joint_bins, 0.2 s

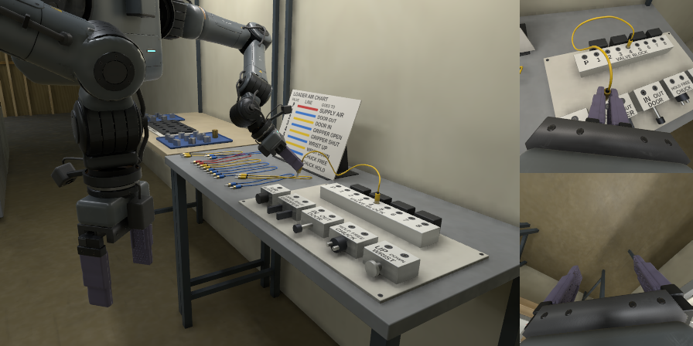R joints -35 97 9 136 -67 -15 136, 261 -383 157, 0 0 -100, 0 100 0, 94. L joints 77 62 -121 133 -28 -75 -40, 409 275 143, 69 18 -70, 25 -97 -1, 11. Torso joints 574. Base. Camera 549 -805 456, -21 93 -30, 97 23 1

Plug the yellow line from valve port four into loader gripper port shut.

127 129 128 128 129 128 128 255 112 97 130 112 141 89 139 0 128 128 128 128
